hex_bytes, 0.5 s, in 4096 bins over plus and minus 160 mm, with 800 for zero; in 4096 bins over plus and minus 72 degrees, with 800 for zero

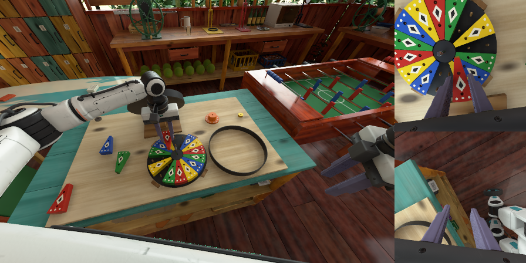R 378 375 138, 0 100 0, -38 0 -93, 45. L -136 465 369, -1 100 -1, -97 -1 -23, 34. Base. Head 7 49. Camera 558, 0 75 66, 100 0 0

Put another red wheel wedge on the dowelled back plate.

800800800800800800A6D7586B58CE800800800FFF800800800800800
